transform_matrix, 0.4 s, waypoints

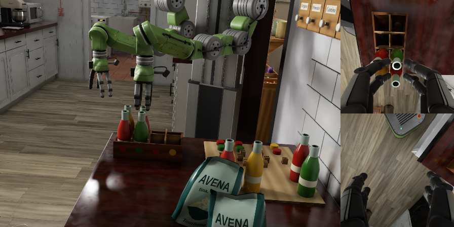R 418 -351 164, 0 0 -100, 49 87 0, 126, tips 18 -74 147, 18 74 147, -18 74 147, -18 -74 147. L 589 -10 208, 1 0 -100, 89 45 1, 29, tips 19 22 147, 18 -22 147, -18 -21 146, -18 22 146. Base. Camera 1609 632 604, -84 -43 -33, -48 88 6
right matrix: -0.871 0.491 0.001 0.418 0.491 0.871 0.000 -0.351 -0.001 0.001 -1.000 0.164; gripper: 0.126; thumb: 0.018 -0.074 0.147; index: 0.018 0.074 0.147; middle: -0.018 0.074 0.147; ring: -0.018 -0.074 0.147
left matrix: -0.449 0.893 0.010 0.589 0.893 0.449 0.001 -0.010 -0.004 0.009 -1.000 0.208; gripper: 0.029; thumb: 0.019 0.022 0.147; index: 0.018 -0.022 0.147; middle: -0.018 -0.021 0.146; ring: -0.018 0.022 0.146
base: 0.000 0.000 0.000

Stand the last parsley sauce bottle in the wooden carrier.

right matrix: -0.871 0.491 0.001 0.419 0.491 0.871 -0.001 -0.350 -0.001 -0.001 -1.000 0.164
left matrix: -0.644 0.765 0.003 0.574 0.765 0.644 0.003 0.135 0.000 0.004 -1.000 0.214; index: 0.018 -0.023 0.147; middle: -0.018 -0.022 0.146; ring: -0.018 0.023 0.147
